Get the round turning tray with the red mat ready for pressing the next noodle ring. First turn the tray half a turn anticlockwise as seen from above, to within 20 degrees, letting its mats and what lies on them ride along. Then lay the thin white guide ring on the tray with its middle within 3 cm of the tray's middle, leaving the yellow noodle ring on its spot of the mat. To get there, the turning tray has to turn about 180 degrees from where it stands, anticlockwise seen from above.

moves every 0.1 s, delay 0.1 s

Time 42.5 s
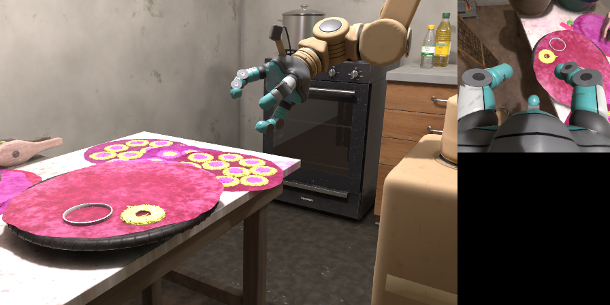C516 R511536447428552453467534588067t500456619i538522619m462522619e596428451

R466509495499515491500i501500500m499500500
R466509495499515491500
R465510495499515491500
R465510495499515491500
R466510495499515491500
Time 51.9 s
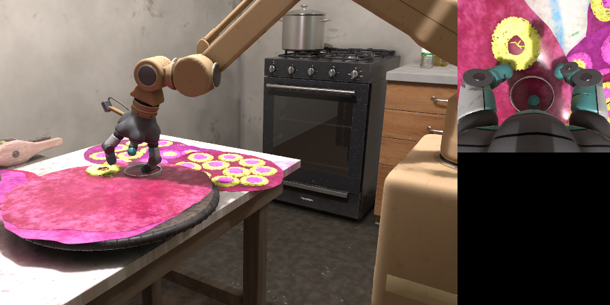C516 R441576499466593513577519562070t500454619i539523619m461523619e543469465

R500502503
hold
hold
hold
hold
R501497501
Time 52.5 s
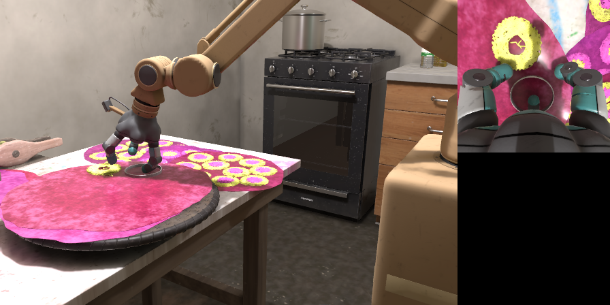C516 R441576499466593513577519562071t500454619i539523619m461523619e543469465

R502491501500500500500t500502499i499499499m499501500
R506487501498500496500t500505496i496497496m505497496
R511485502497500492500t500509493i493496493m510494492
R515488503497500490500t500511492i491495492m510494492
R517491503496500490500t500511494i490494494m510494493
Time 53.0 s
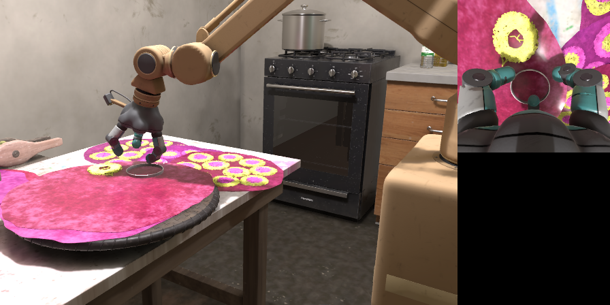C516 R445571500474596510578515561060t500460615i534520615m464521615e545467465

R519496502496501490500t500511496i490494496m509495496
R520499502496501489500t500510498i491495498m510494498
R519502502496500489500t500506499i494497499m509495499
R517504503496500490500t500505500i495497500m505497500
R514504502497501492500t500505500i495497499m505497499
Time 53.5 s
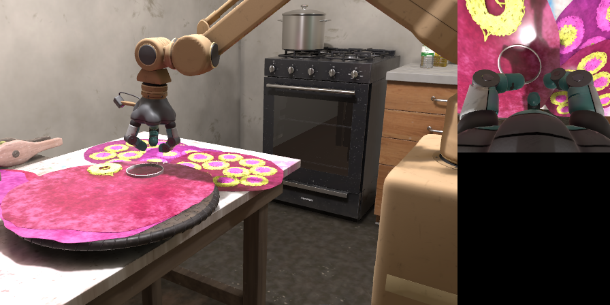C516 R455570501493600503580504560032t500474609i523513610m477514610e546466467

R510503501498501494500t500502499i498499498m502499498
Rt500505496i493496494m508495494
Rt500501500i498499500m502499500
Rt500503499i497498499m503498499
R501500500t500505497i495497496m505497496
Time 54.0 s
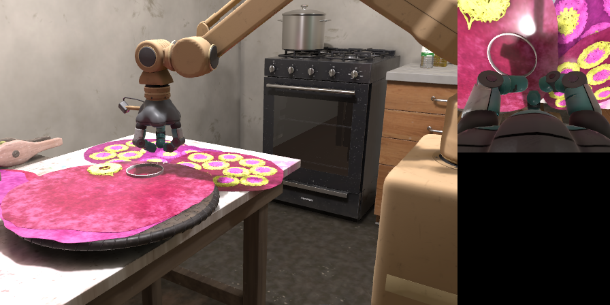C516 R459571502500600500581500559021t500479608i518510608m482510608e546467468

R501501500t500499501i501501501m499500501
R501507501t500498502i502501502m499501502
R501514501t500497503i503502504
R501517500
R501515500
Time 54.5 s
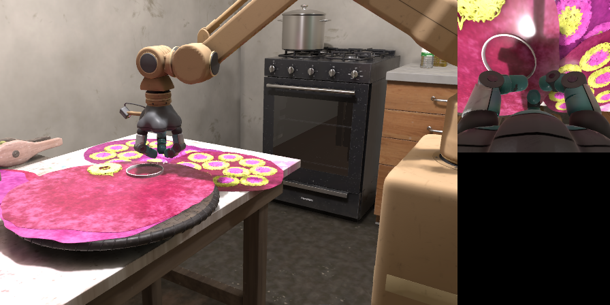C516 R459575502500600500581500559021t500479609i518510609m482510609e545469469

R501513500
R500511500
R500509500
R500506500
R500503500
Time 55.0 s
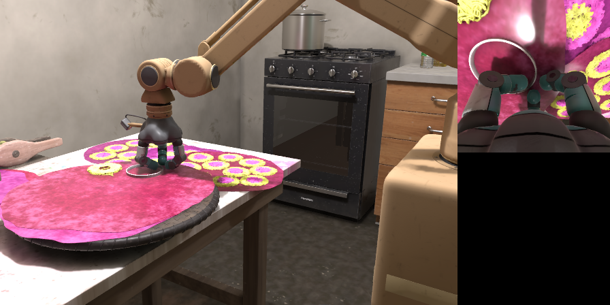C516 R459582502500600500581500559022t500479609i518511610m482510609e543473470

hold
Rt500501501i498499502m501499502
Rt500504500i495497502m505497503
hold
Rt500505500i495497501m505497501
Rt500505500m504498499
Rt500505500i497498499
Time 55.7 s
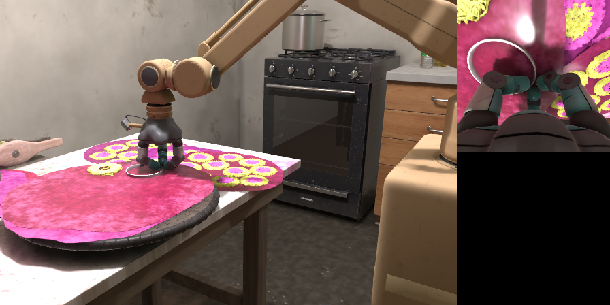C516 R459582502500600500581500559012t500483609i514508612m486508612e543473470

Rt500505500i497498498m503498498
Rt500505499i497498498
Rt500501500i497498498m501499500
Rt500501499i499499499m501499499
Rt500502498i498499498m502499498
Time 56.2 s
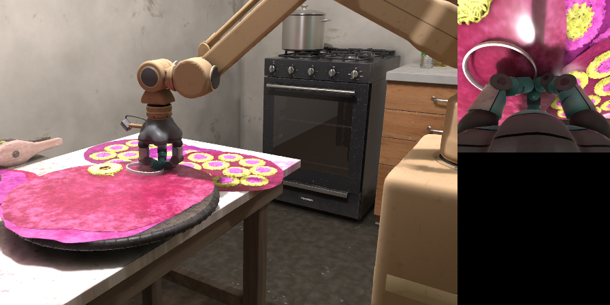C516 R459582502500600500581500559004t500488610i511506610m489506611e542473470

R500498500
R500494500
R501490500t500502499
R501488500
R500487500
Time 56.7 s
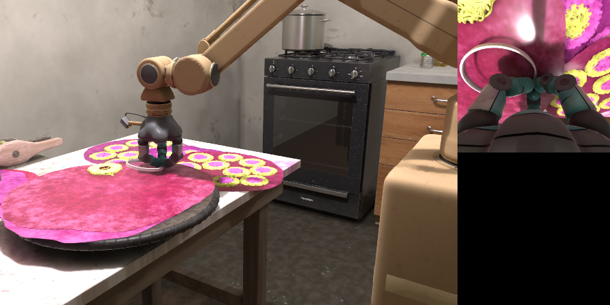C516 R459580502500600500581500559004t500488609i510506610m489506610e543472469

R500489500
R500493500
hold
hold
hold
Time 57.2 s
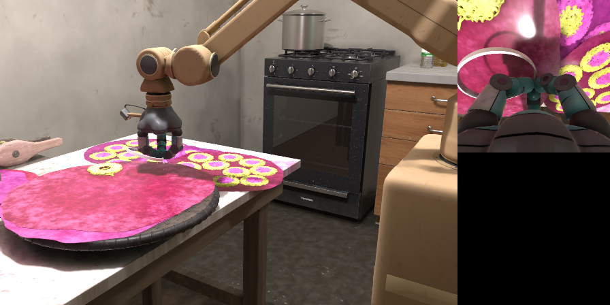C516 R459575502500600500581500559003t500489610i510506610m489506610e545469469

R499499493500499500500
R496499486500497500500
R493498478500496500500
R492498472500495500500
R491499466500494500500
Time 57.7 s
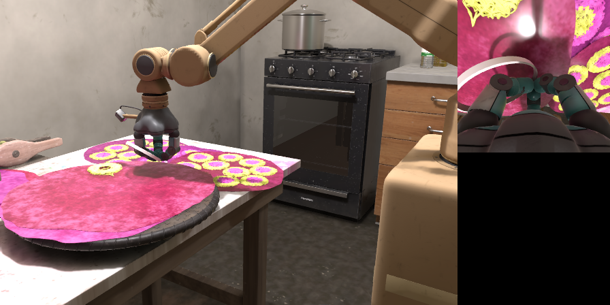C516 R457575496500600500579500562002t500489609i510506609m490506610e544469466

R489500464500493500500
R489503464499493500500
R490506465499493500500
R492511471500495500500
R494514479
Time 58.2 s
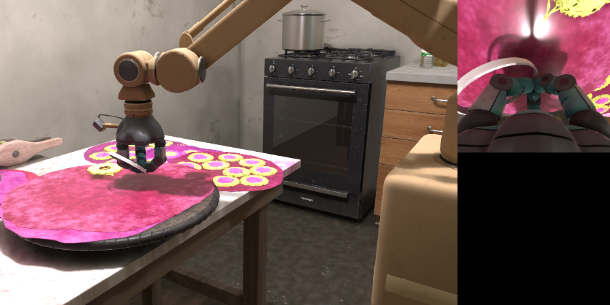C516 R451576477500600500570500571002t500489609i510506609m490506610e541470458

R496513489500499500500
R499511495
R500506499
hold
hold
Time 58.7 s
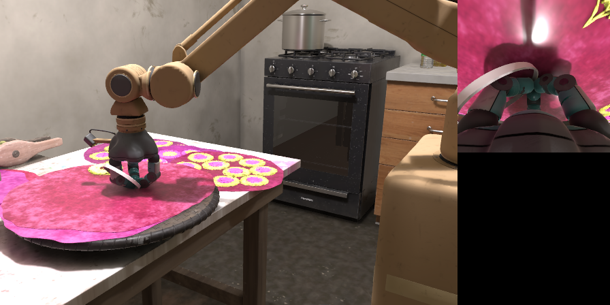C516 R449582471500600500568500573002t500489609i510506609m490506609e538474455

hold
Rt500499500i500500501m500500501
Rt500496500i503502502m498501502
Rt500494500i504503503m496502503
R500501500t500494501i505503503m496503503
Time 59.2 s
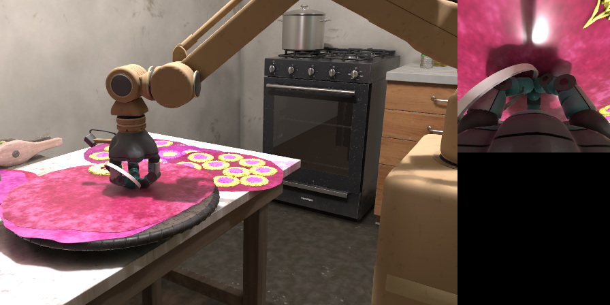C516 R450582471500600500568500573004t500487609i510506610m490506610e538474455

Rt500494501i505503503m495503503
Ri505503504m495503504
Rt500496501i505503504m494503504
R500500500t500495502i507504503m492504503
R500495500t500492501i511506500m488507500
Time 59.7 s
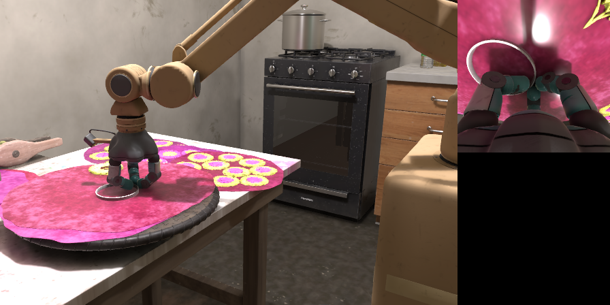C516 R449582471500600500568500573013t500480609i514508611m487508611e538474455

R501488500500500501500t500495501
R504478500500500503500t500496499i508505498
R507470499500501505500t500496500m495503499
R511464498501502508500t500493499i506503499m495503499
R516462498502502511500t500491500i507504500m493504500
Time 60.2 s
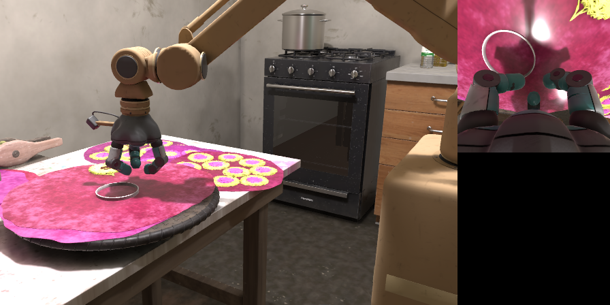C516 R451571471495600501569503572033t500474610i524514610m476514610e542467454

R521461497502502513500t500489503i509505503m491505503
R523463496502502513500t500488506i510506506m490506506
R523469496501501511500t500490508i511506509m489506509
R521475497501501510500t500490507i510506507m490506507
R517482498501501507500t500493505i507504505m493504505
